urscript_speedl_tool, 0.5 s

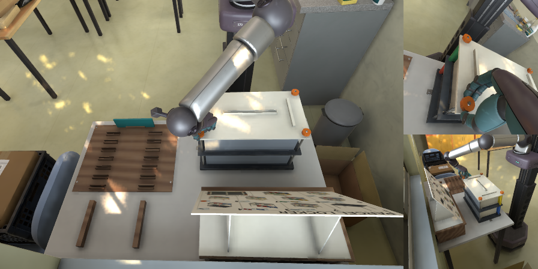R -45 664 472, 0 100 0, 41 0 91, 25, tips 14 27 124, 25 67 126, 7 67 126, -10 43 56, -22 42 51. Base. Camera 917, -5 82 57, 100 6 0

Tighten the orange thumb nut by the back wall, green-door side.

speedl(in_tool([-0.001, 0.000, 0.001, 0.00, 0.00, -2.04]), a=5)
rq_move(166)
set_thumb([0.002, -0.001, 0.000])
set_index([-0.002, 0.006, -0.001])
set_middle([0.000, 0.004, -0.001])
set_ring([0.000, -0.004, 0.010])
set_little([0.000, -0.004, 0.015])
set_base([0.000, 0.000, 0.000])
